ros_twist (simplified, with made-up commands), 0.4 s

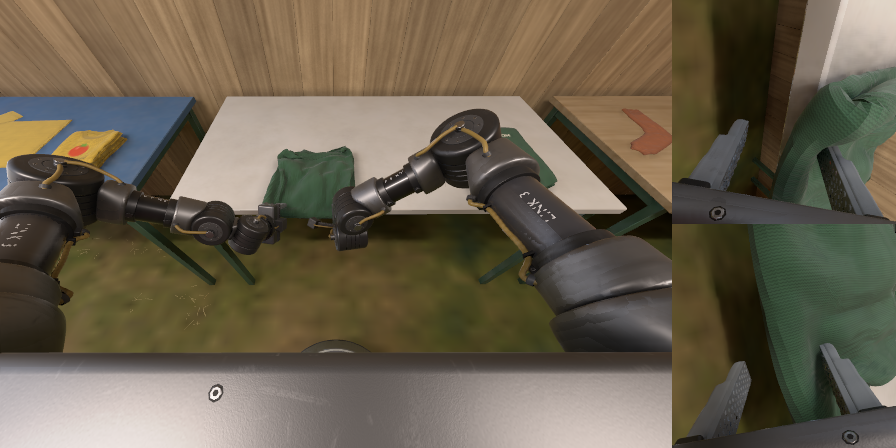R 564 -2 -8, 75 15 -64, 64 7 77, 61. L 564 175 -8, 75 -16 -64, 64 -7 77, 60. Base. Head 0 55. Camera 122 0 580, 57 0 -82, 0 -100 0

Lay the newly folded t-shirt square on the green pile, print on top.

right_twist: {linear: {x: -0.015, y: 0.002, z: 0.023}, angular: {x: 0.01, y: 0.00, z: 0.01}}
right_gripper: {position: 0.038}
left_twist: {linear: {x: -0.014, y: 0.000, z: 0.023}, angular: {x: 0.00, y: 0.01, z: 0.00}}
left_gripper: {position: 0.039}
cmd_vel: {linear: {x: 0.000, y: 0.000}, angular: {z: 0.000}}
head: {pan: 0.00, tilt: 0.00}
